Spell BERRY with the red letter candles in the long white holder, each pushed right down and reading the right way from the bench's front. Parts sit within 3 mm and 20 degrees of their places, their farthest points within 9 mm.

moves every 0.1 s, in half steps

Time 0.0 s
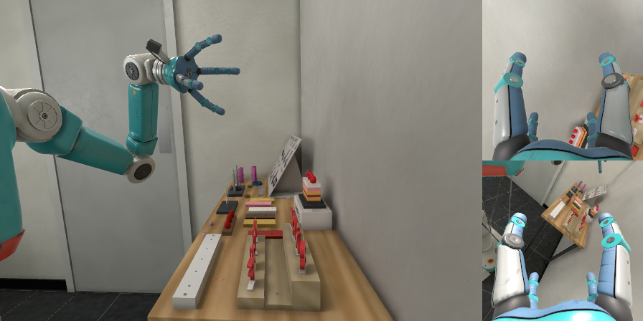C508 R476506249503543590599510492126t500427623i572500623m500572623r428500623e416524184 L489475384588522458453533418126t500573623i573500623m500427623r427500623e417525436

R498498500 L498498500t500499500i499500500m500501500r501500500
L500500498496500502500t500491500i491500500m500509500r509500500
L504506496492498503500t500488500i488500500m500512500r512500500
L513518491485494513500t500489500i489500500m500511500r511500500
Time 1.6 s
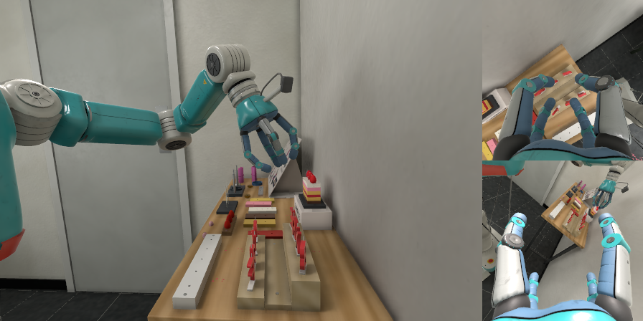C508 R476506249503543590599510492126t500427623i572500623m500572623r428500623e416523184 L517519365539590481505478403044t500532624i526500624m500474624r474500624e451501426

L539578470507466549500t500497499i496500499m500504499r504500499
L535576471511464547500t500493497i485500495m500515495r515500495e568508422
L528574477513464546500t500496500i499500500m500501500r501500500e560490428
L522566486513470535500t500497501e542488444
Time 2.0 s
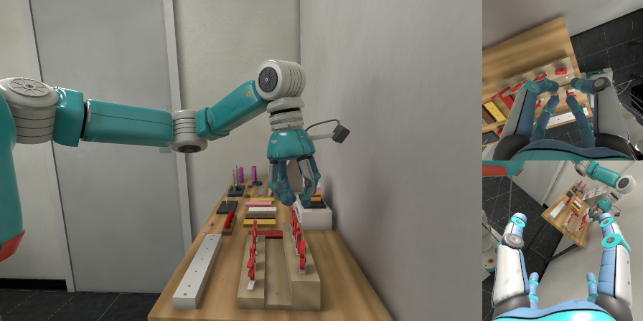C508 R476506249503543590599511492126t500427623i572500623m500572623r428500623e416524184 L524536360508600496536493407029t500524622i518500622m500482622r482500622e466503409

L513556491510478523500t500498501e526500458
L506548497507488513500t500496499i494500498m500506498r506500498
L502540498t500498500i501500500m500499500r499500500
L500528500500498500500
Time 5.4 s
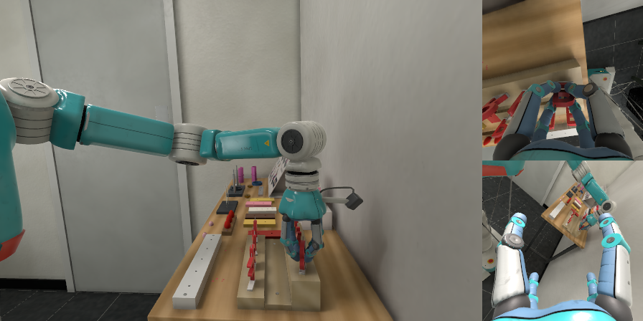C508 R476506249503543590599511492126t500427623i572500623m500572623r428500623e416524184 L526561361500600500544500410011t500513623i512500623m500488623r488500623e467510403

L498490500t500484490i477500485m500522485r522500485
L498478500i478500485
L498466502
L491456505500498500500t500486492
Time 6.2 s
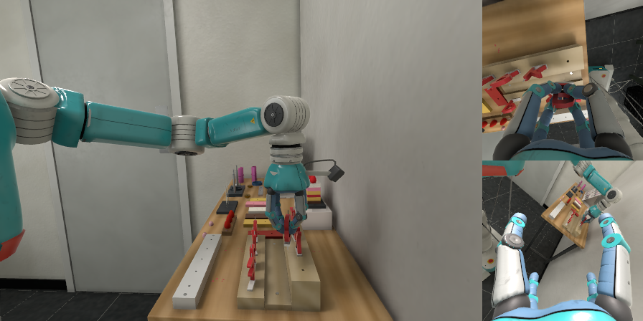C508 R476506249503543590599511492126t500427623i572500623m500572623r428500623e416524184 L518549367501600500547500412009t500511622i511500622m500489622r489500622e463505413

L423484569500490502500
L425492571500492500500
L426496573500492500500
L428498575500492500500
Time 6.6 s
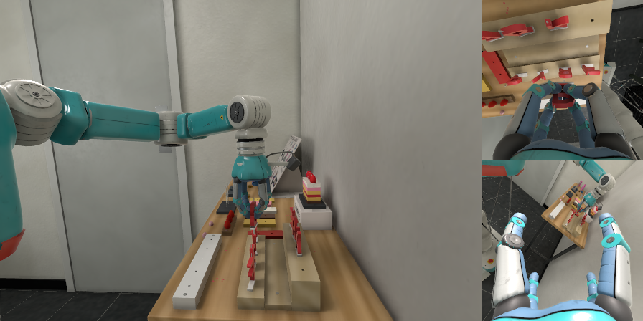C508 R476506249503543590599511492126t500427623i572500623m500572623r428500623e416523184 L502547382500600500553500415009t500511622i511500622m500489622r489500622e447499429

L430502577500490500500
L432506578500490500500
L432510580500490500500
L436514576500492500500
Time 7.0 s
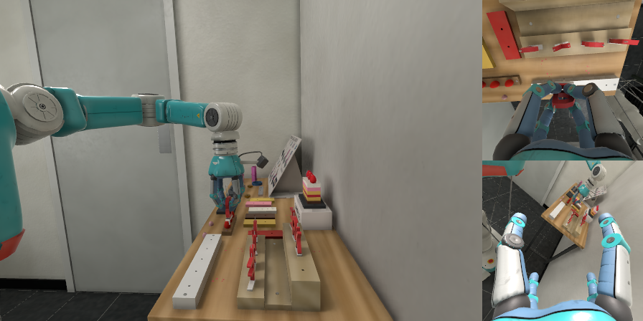C508 R476506250503543590599511492126t500427623i572500623m500572623r428500623e416524184 L487549399500600500559500419009t500511622i511500622m500489622r489500622e429482440

L440520572500492500500
L449526563500494500500e488370457
L460532554502494500500e499434470
L474536540e499486494
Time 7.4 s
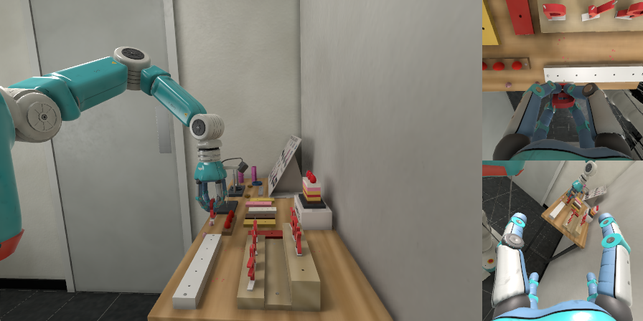C508 R476506249503543590599511492126t500427623i572500623m500572623r428500623e416524184 L477555412500600500563500422009t500511622i511500622m500489622r489500622e424456433

L483538524e499518510
L491530511
L496522504
L498510502
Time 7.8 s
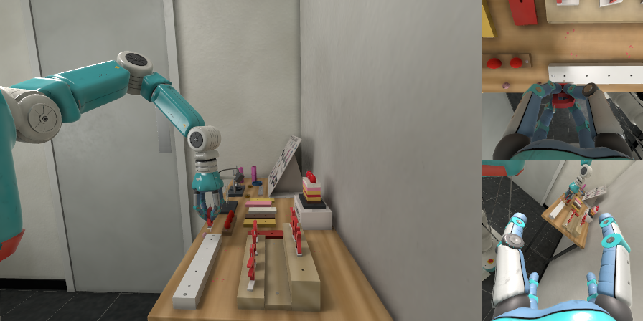C508 R476506250503543590599510492126t500427623i572500623m500572623r428500623e416524184 L474562415500600500563500422009t500511622i511500622m500489622r489500622e424460435

hold
hold
hold
L500498500
hold
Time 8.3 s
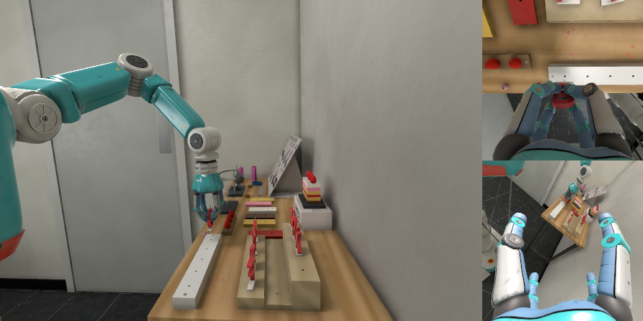C508 R476506250503543590599510492126t500427623i572500623m500572623r428500623e416524184 L474562415500600500563500422009t500511622i511500622m500489622r489500622e424461436

hold
L498498500
L498504498
L496510498
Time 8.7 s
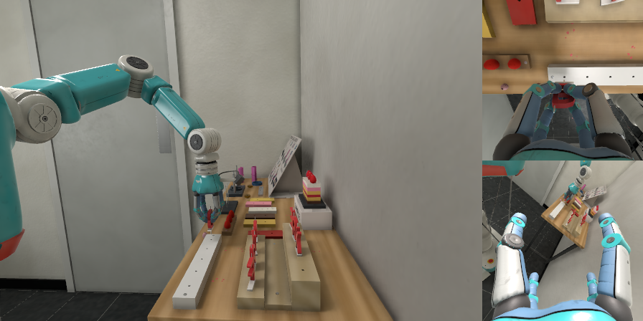C508 R476506249503543590599510492126t500427623i572500623m500572623r428500623e416524184 L474563415500600500563500422009t500511622i511500622m500489622r489500622e424462436

L496514500
L498514500i478501485m501521486r520501487
L498512500i478501485m501521486r520501487
L498508500i478501485m501521486r520501487
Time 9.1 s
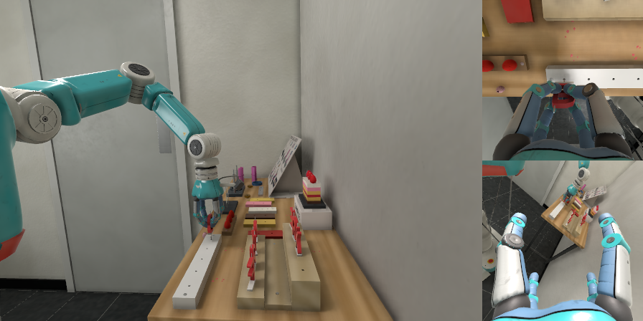C508 R476506250503543590599510492126t500427623i572500623m500572623r428500623e416524184 L474566415500600500563500422009t500511622i511500622m500489622r489500622e424466438

L498506500i478501485m501521486r520501487
L500506500i478501485m501521486r520501487
Li478501485m501521486r520501487
L498502500i478501485m501521486r520501487
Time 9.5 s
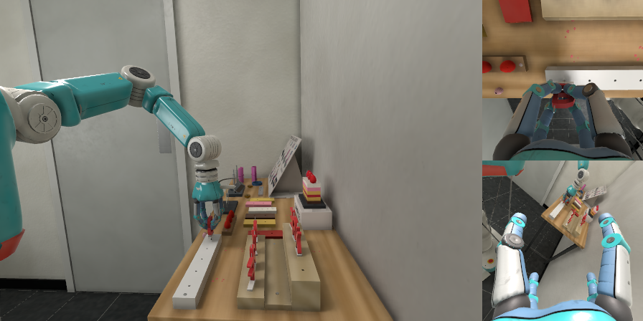C508 R476506250503543590599510492126t500427623i572500623m500572623r428500623e416524184 L474568415500600500563500422009t500511622i511500622m500489622r489500622e424468439

Li478501485m501521486r520501487
Li478501485m501521486r520502487
Li478501485m501521486r520502487
L498504500i478502485m501521486r520502487
L498510500i478502485m501521486r520502488
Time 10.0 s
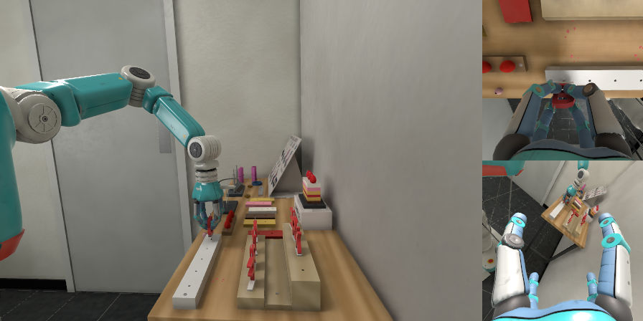C508 R476506249503543590599510492126t500427623i572500623m500572623r428500623e416524184 L474568415500600500563500422009t500511622i511500622m500489622r489500622e424469439

L498514502500498502500i478502485m501521486r520502488
L498516502i478502485m501521486r520502488
L498516500i478502485m501521486r520502488
L498516500i478502485m501521486r520502488
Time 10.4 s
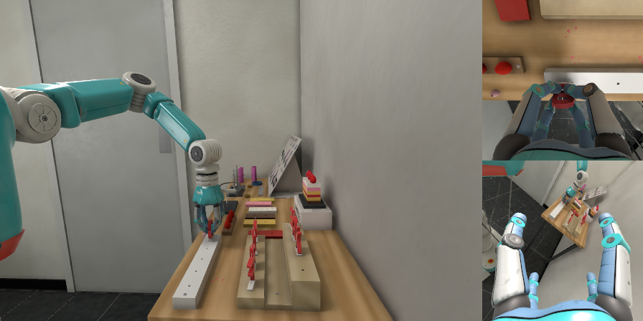C508 R476506249503543590599510492126t500427623i572500623m500572623r428500623e416524184 L474570415499600500564501423009t500511622i511500622m500489622r489500622e423473440

L498512502i478502485m501521486r520502487
L498512502i478502485m501521486r520502487
L498514502i478502485m501521486r520502487
Li478502486m501521487r519502488
Li479500486m500521486r521500486
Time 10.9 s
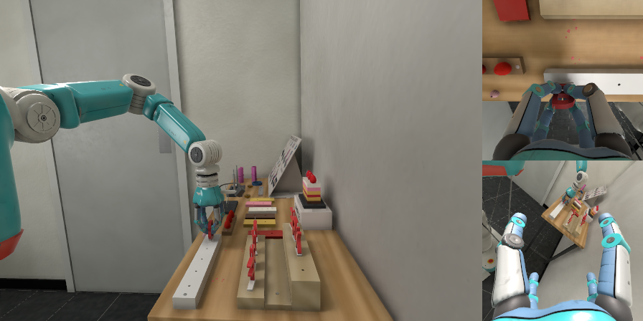C508 R475506249503543590599510492126t500427623i572500623m500572623r428500623e416524184 L474571415500600501563501423009t500511622i511500622m500489622r489500622e423474440

hold
L498512502t500490494i483500490m500517490r516500490
L498506502t500496498i494500497m500506497r506500497
L498500502t500501500i501500500m500499500r499500500
L498498502t500502500i502500500m500498500r498500500
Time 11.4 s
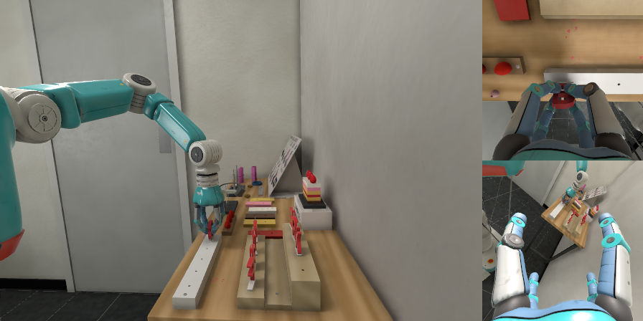C508 R476506249503543590599511492126t500427623i572500623m500572623r428500623e416524184 L474571415499600500564501423012t500513622i513500622m500487622r487500622e423473440

L498496500t500503500i503500500m500497500r497500500
L498486500t500504500i504500500m500496500r497500500
L498474500t500509500i509500500m500491500r491500500
L498454500t500508501m500492501r492500501
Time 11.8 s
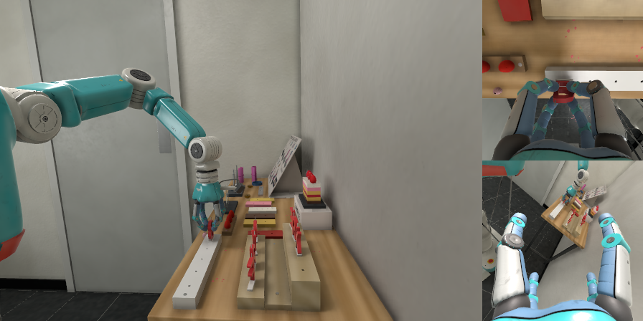C508 R476506250503543590599510492126t500427623i572500623m500572623r428500623e416524184 L474567415499600500564501423024t500519622i519500622m500481622r482500622e423470439

L500440500498498498500t500505501i506500501r494500501
L504440500498486498500
L512448497500468500500
L526454497500438500500
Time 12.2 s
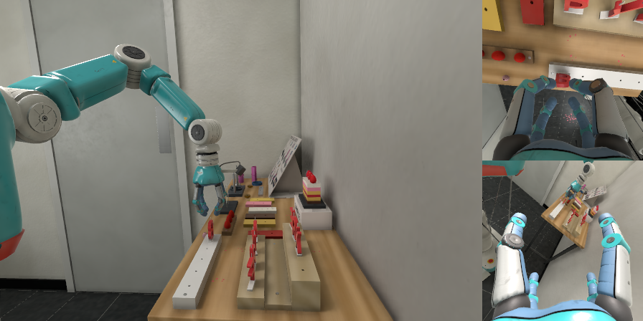C508 R476506249503543590599510492126t500427623i572500623m500572623r428500623e416523184 L476556414500600500576500435032t500522623i523500623m500478623r478500623e424456433

L541456496500414500500
L549464495498406500500
L553470495498406502500
L557478498500406502500e506640545
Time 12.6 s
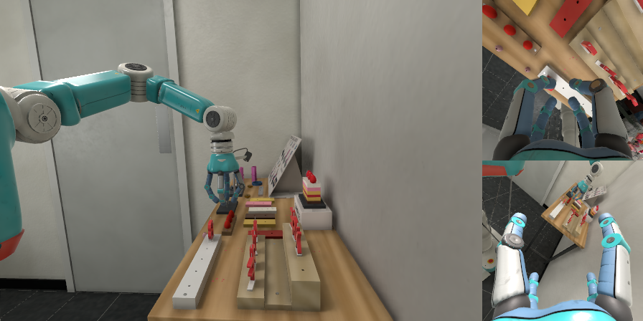C508 R476506249503543590599510492126t500427623i572500623m500572623r428500623e416523184 L487548413500600499600500498032t500522623i523500623m500477623r478500623e424466437

L559482496500404500500e524630523
L561484490500404500500
L561486490500402502500
L565488491500398502500
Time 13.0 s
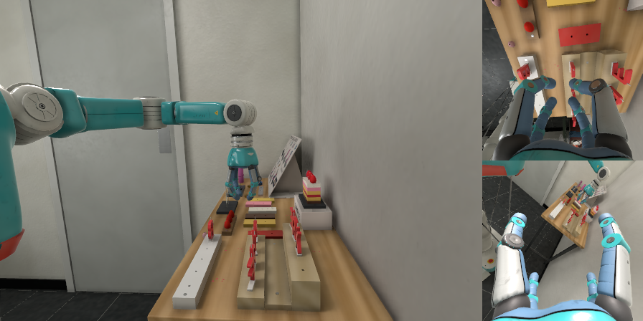C508 R476506249503543590599510492126t500427623i572500623m500572623r428500623e416523184 L501546411500600499577500564032t500522623i523500623m500477623r478500623e432488439

L565492492500400502500
L565492492502400502500
L563494490502400500500
L561496492500400500500
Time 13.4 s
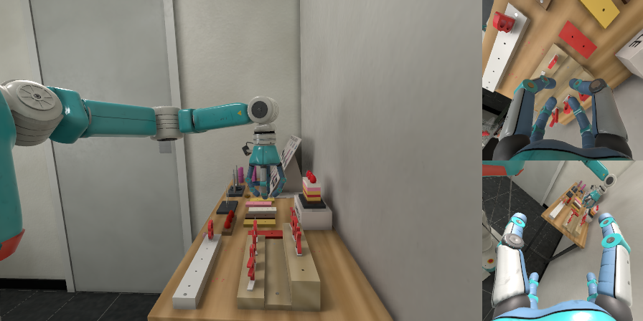C508 R476506249503543590599510492126t500427623i572500623m500572623r428500623e416523184 L515545409500600500513500599032t500522623i523500623m500477623r478500623e445497431

L555498493500400500500
L549500495500400500500
L543502494502402500500
L537504496502416500500
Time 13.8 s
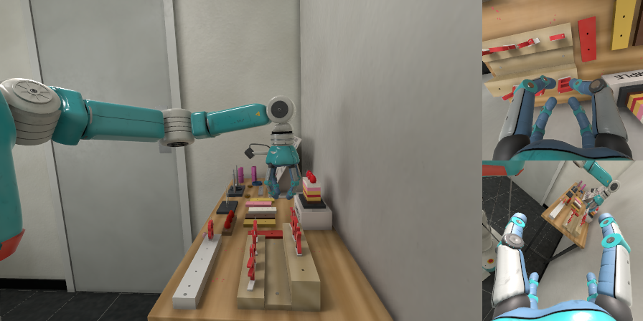C508 R476506249503543590599510492126t500427623i572500623m500572623r428500623e416523184 L526545408500600500444500583032t500522623i523500623m500477623r478500623e455500423

L530508497500440500500
L522510498500468500500
L512512499
L506508501
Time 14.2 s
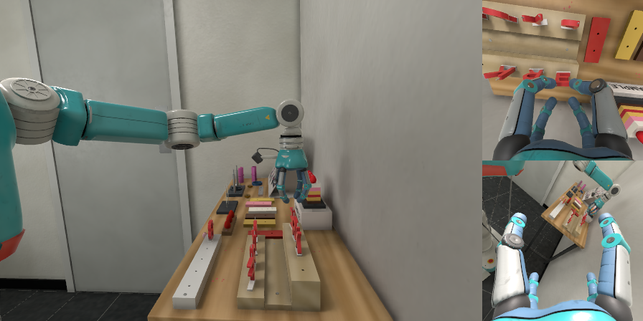C508 R476506249503543590599511492126t500427623i572500623m500572623r428500623e416523184 L531548408500600500428500570032t500522623i523500623m500477623r478500623e459501418

L500506500
L498502500
hold
hold
hold
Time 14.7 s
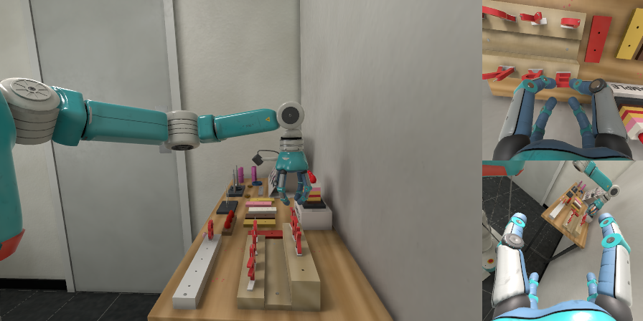C508 R476506249503543590599511492126t500427623i572500623m500572623r428500623e416523184 L531549408500600500429500570032t500522623i523500623m500477623r478500623e459502418

hold
L498506500
L498516500500502500500t500497500i497500500m500503500r503500500
L498530500t500496499i494500498m500506498r506500498
L500538500500502500500t500497500i497500500m500503500r503500500
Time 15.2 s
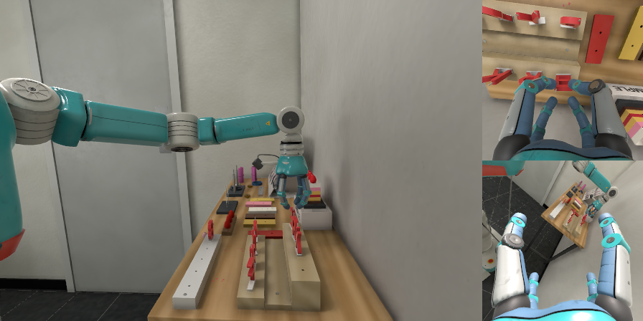C508 R476506249503543590599511492126t500427623i572500623m500572623r428500623e416523184 L531551408500600500429500570029t500521623i522500623m500479623r479500623e459504417

L498540500t500497499i496500499m500503499r503500499
L498534500t500493497i490500496m500509496r509500496
L498522500t500496501i496500501m500503501r503500501
L500510500
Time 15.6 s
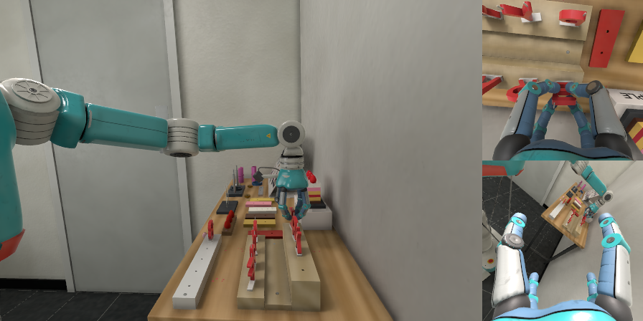C508 R476506250503543590599511492126t500427623i572500623m500572623r428500623e416524184 L531560407499600500430500571015t500514621i514500621m500486621r486500621e459507417

L498504500t500501502i505500502m500495502r495500502
Lt500494497i491500496m500508496r508500496
Lt500487493i481500490m500519490r519500490
Lt500497500i498500501m500501501r501500501
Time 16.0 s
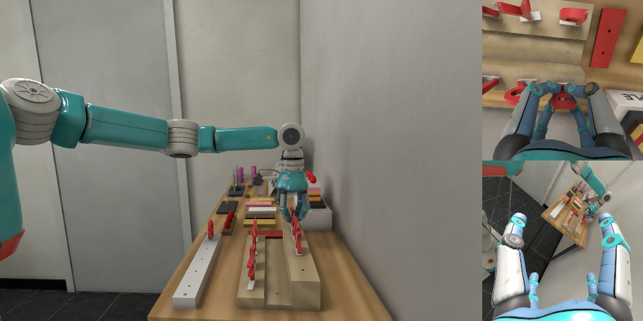C508 R476506250503543590599511492126t500427623i572500623m500572623r428500623e416523184 L531561407500600500430500571011t500512622i511500621m500487621r488500621e459507416

Lt500498499i498500499m500502499r502500499
L500492500t500492495i488500493m500511494r512500493
L500486500t500485491i479500486m500521487r521500486
L498474500i481500487m500519487
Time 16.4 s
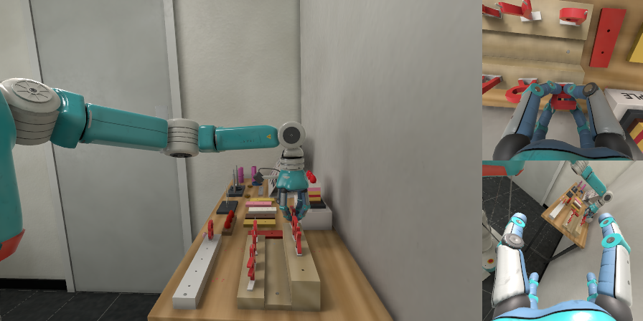C508 R476506249503543590599511492126t500427623i572500623m500572623r428500623e416523184 L531560407499600500430500571010t500511621i511500621m500488621r488500621e459507416

L496462500500504498500t500487492i482500488m500518488r518500488
L486462497500518498500r518500489
L473468493498538500500
L455476489498570500500
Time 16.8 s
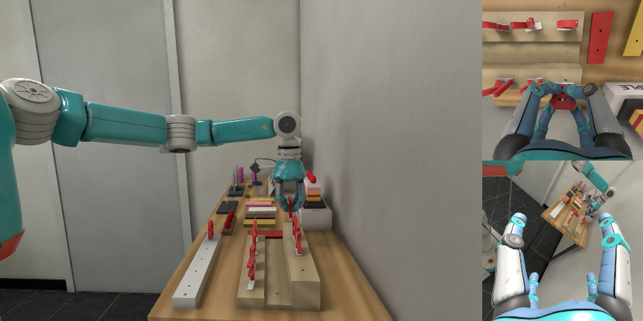C508 R476506249503543590599511492126t500427623i572500623m500572623r428500623e416523184 L528553406500600500440500580009t500510621i511500621m500488621r488500621e457504420

L441482486500598500500
L431488487500610498500
L425492488500612498500
L423496490500614500500
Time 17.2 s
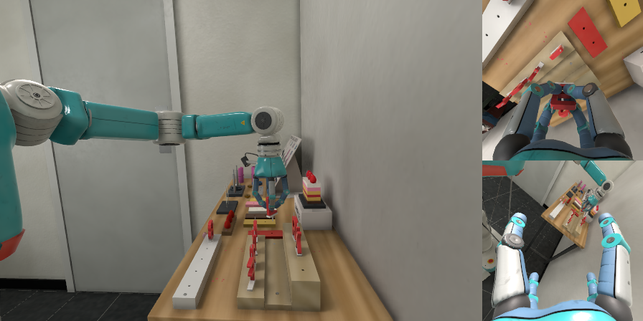C508 R476506249503543590599511492126t500427623i572500623m500572623r428500623e416523184 L516551404500600500502500600009t500510621i511500621m500488621r488500621e446499430

L424498492500612500500
L424500494498612500500
L424502496498612500500e445458531
L422502496500614500500e447450525
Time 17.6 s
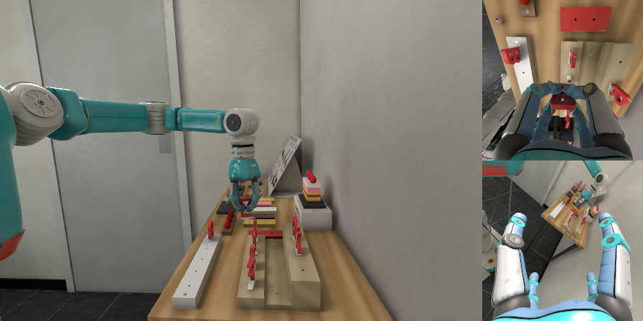C508 R476506250503543590599511492126t500427623i572500623m500572623r428500623e416524184 L498552402500600500582500557009t500510621i511500621m500488621r488500621e435491438

L424506498500612498500e452440517
L428508499500614498500e457428510
L434512499500612500500e468424501
L442516500500612500500
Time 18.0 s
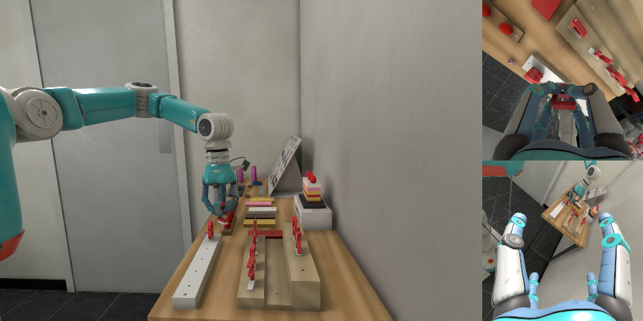C508 R475506250503543590599510492126t500427623i572500623m500572623r428500623e416524184 L482554402500600500597500478009t500510621i511500621m500488621r488500621e426476440

L452518501500608500500
L462522502500586500500
L472526501500556500500
L484526502500528500500
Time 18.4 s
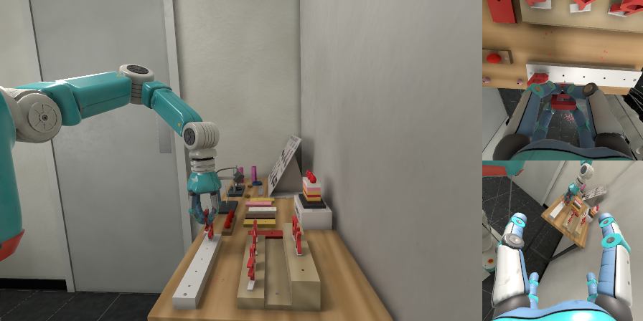C508 R476506249503543590599510492126t500427623i572500623m500572623r428500623e416524184 L473560402500600500566500425009t500510621i511500621m500488621r488500621e424467438

L492520501
L496514502
L498508500
hold
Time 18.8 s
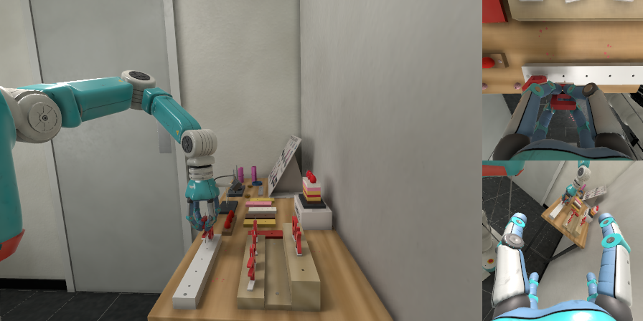C508 R476506250503543590599510492126t500427623i572500623m500572623r428500623e416524184 L473563402500600500563500422009t500510621i511500621m500488621r488500621e424471439

hold
hold
hold
hold
L500502502
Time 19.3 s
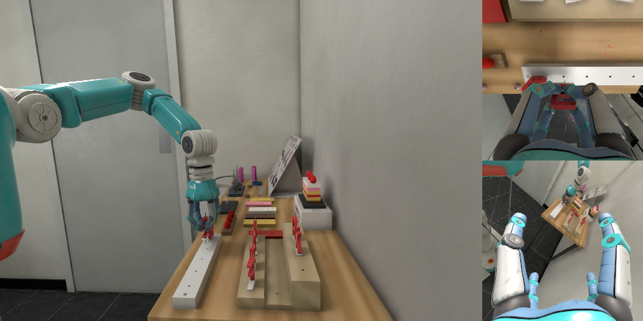C508 R476506250503543590599510492126t500427623i572500623m500572623r428500623e416524184 L473563402500600500563500423009t500510621i511500621m500488621r488500621e424471439

L502508504
L500512504
L500512502
L500510502
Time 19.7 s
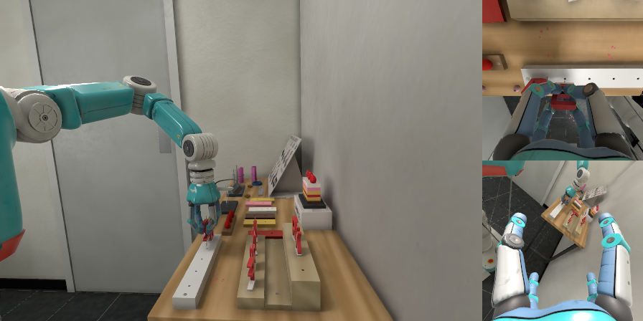C508 R476506250503543590599510492126t500427623i572500623m500572623r428500623e416524184 L473566403500600500563500423009t500510621i511500621m500488621r488500621e424475440

L500506500
L498506500t500488493m500519488
L498508500
hold
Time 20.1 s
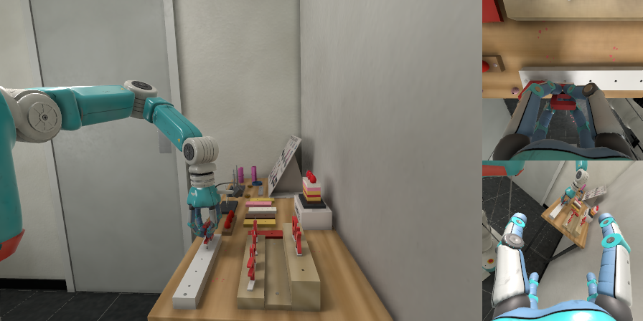C508 R476506249503543590599510492126t500427623i572500623m500572623r428500623e416524184 L473568403500600500563500423009t500510621i511500621m500488621r488500621e424478441

hold
L498500502
hold
hold
L498504500502500500500
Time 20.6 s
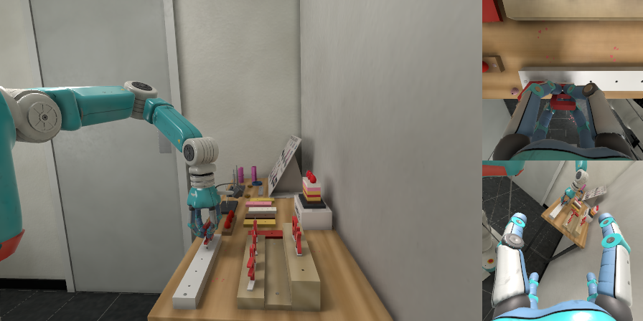C508 R476506249503543590599510492126t500427623i572500623m500572623r428500623e416524184 L473568403500600500563500423009t500510621i511500621m500488621r488500621e424478441

L498508498506500501500
L498514498506500501500
L498516498506500501500
L496516500
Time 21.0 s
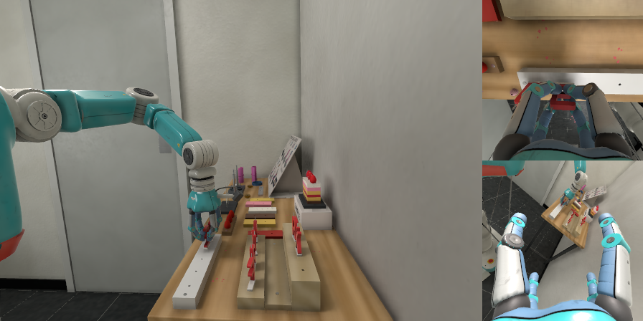C508 R475506249503543590599510492126t500427623i572500623m500572623r428500623e416524184 L473570402500600504563503423009t500510621i511500621m500488621r488500621e424483442

L496514500502500500500
L498512500
L498514502
hold
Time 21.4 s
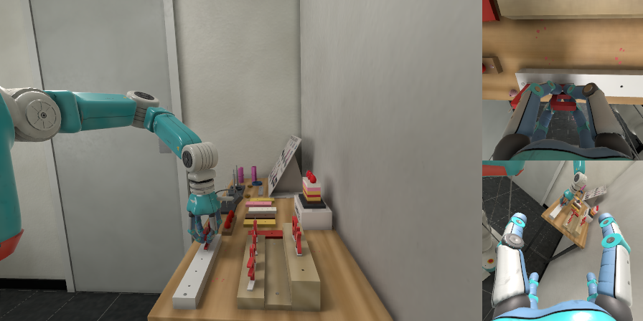C508 R475506249503543590599510492126t500427623i572500623m500572623r428500623e416524184 L473571402500600505563504423009t500510621i511500621m500488621r489500621e424485442

hold
L498506502t500494497i490500495m500510495r510500495
L498500502t500500501i499500500m500501500r501500500
L498498502t500501500i501500500m500499500r499500500
L498498502t500502500i503500500m500497500r498500500
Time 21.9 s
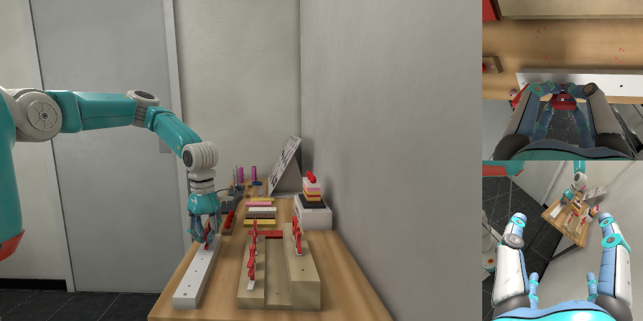C508 R476506249503543590599511492126t500427623i572500623m500572623r428500623e416524184 L473571402500600505563504423012t500512622i512500621m500487622r487500621e424484442

L498488502t500503499i504500500m500496500r497500500
L498474502496500500500t500508500i507500501m500493501r493500501
L498454500494500499500t500509500i508500501m500492501r491500501
L502438498494500499500t500507501m500495501r494500501
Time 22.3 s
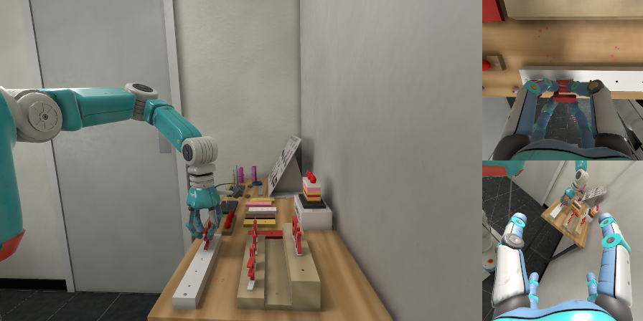C508 R476506250503543590599510492126t500427623i572500623m500572623r428500623e416524184 L473566402500600503563502423025t500519622i518500622m500481622r481500622e424477441

L514430497496500500500t500503501i504500501r497500501
L531430495496498500500m500499501
L555438491496496500500
L577448490498494500500
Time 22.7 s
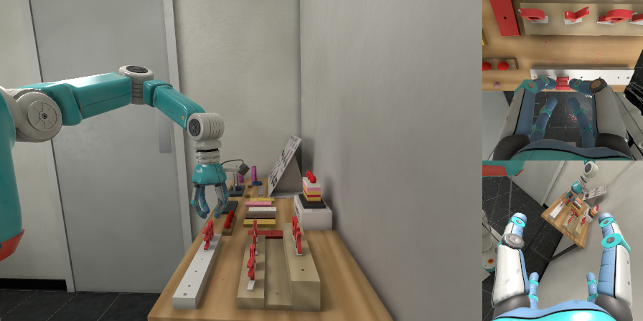C508 R475506249503543590599510492126t500427623i572500623m500572623r428500623e416524184 L480552401500600500564500424031t500522623i522500623m500478623r478500623e425470439

L590462489500494500500
L596472484500494500500
L596480482500494502500
L598484482
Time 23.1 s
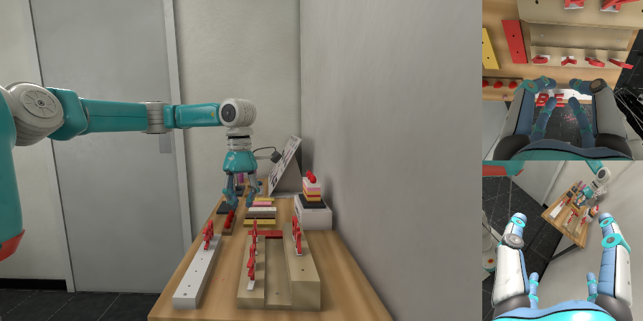C508 R476506249503543590599510492126t500427623i572500623m500572623r428500623e416524184 L500546398499600499568500427031t500522623i522500623m500478623r478500623e438493436

L596490484500496500500
L592494483500494498500
L582498486502494498500
L567502489
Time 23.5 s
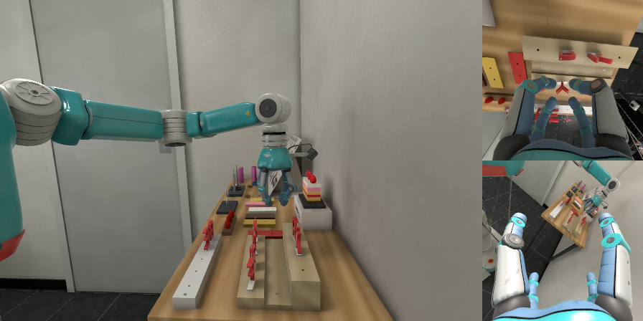C508 R476506249503543590599510492126t500427623i572500623m500572623r428500623e416524184 L520545394499600500571500429031t500522623i522500623m500478623r478500623e454500423

L553508491
L537514496
L520514498
L506508501
